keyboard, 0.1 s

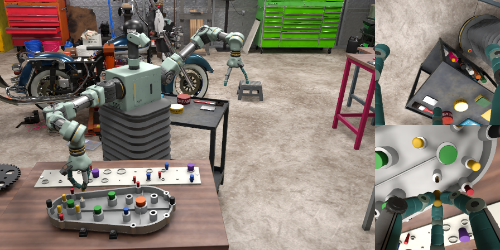R -414 803 1131, 0 100 1, -63 0 78, 9, tips 0 -13 146, 11 6 147, -11 6 147. L 285 609 1935, 0 100 0, -66 0 -75, 142, tips 0 82 147, 71 -41 147, -71 -41 147. Base. Camera 1909, 1 42 91, 100 -1 0

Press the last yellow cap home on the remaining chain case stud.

R> a1 f1 s2 x9
